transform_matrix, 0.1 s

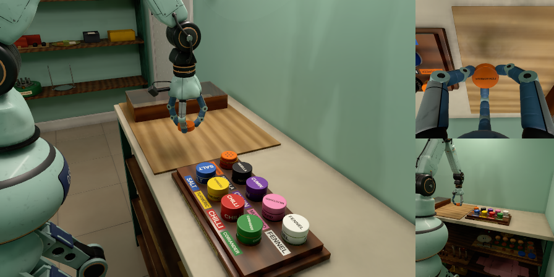R 409 4 102, 0 1 -100, 50 86 1, 43, tips 0 -28 146, 26 15 146, -26 15 146. Base. Camera 136 -768 494, 36 81 -47, 91 -40 0
matrix: -0.865 0.502 0.003 0.409 0.502 0.865 0.012 0.004 0.004 0.012 -1.000 0.102; gripper: 0.043; thumb: 0.000 -0.028 0.146; index: 0.026 0.015 0.146; middle: -0.026 0.015 0.146
base: 0.000 0.000 0.000

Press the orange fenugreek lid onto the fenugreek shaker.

matrix: -0.865 0.502 0.009 0.431 0.502 0.865 0.003 -0.047 -0.006 0.007 -1.000 0.101; gripper: 0.028; thumb: 0.000 -0.005 0.135; index: -0.003 -0.001 0.130; middle: 0.003 -0.002 0.130
